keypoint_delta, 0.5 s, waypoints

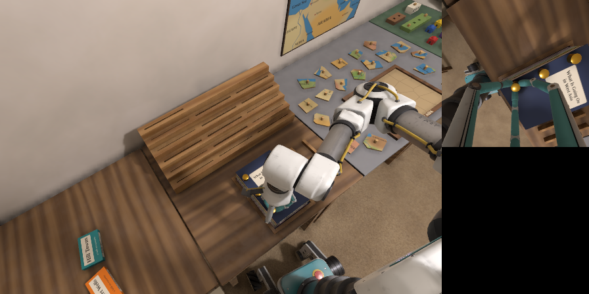R 95 771 250, 0 100 0, 40 0 92, 16, tips 0 -13 198, 12 8 199, -14 7 200. Base. Camera 1607, -7 84 54, 100 9 0

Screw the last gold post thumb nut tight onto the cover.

R500500501496501491504500509t500495500i504502500m496502500
